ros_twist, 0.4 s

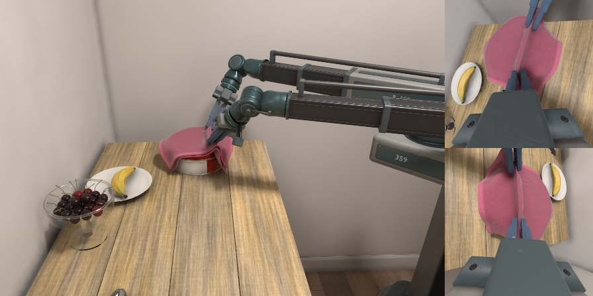R 311 -802 972, 66 4 -75, 53 -72 44, 7. L 401 -706 973, -4 -67 -74, -88 38 -29, 8. Camera 1157 42 1499, -65 -61 -46, -68 73 0

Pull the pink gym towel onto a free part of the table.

right_twist: {linear: {x: 0.028, y: 0.029, z: 0.056}, angular: {x: -0.55, y: -0.26, z: -0.22}}
right_gripper: {position: 0.006}
left_twist: {linear: {x: 0.022, y: 0.024, z: 0.056}, angular: {x: -0.24, y: -0.65, z: 0.10}}
left_gripper: {position: 0.005}
